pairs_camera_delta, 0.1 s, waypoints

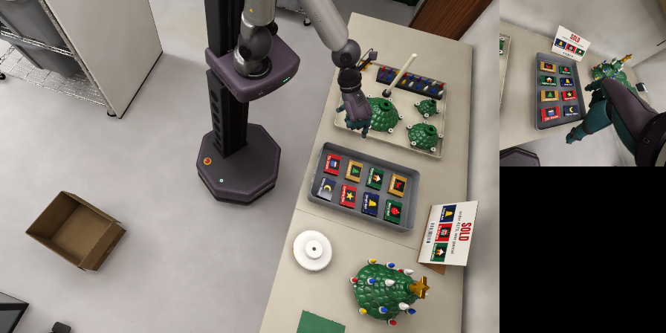R 329 -142 978, -5 41 91, 59 75 -31, 72, tips 15 -12 123, 15 106 124, 6 43 74, -10 40 66, -22 39 60. Base. Camera 1953, 5 -41 -91

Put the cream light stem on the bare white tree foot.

position x=+1 y=+0 z=+0 grip=-1 thumb thumb_x=+0 thumb_y=+0 thumb_z=+0 index index_x=+0 index_y=+0 index_z=+0 middle middle_x=+0 middle_y=+0 middle_z=+0 ring ring_x=+0 ring_y=+0 ring_z=+0 little little_x=+0 little_y=+0 little_z=+0 | base forward=+4 left=+106 turn_left=-0.2
